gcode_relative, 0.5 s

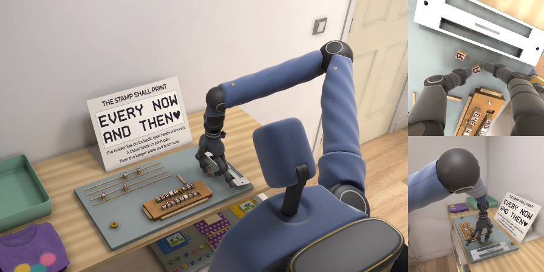R 682 -217 52, 0 0 -100, -96 -29 0, 72, tips 0 -20 177, 15 24 178, -15 126 155. Base. Camera -498 650 1310, 66 -46 -60, -54 -84 6

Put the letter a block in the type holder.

G91 G1 X-0.8 Y0.0 Z0.0 A0.0 B0.0 C0.0 S64.6
M100 (thumb) 0.0 4.1 0.0
M100 (index) 0.0 -7.9 0.9
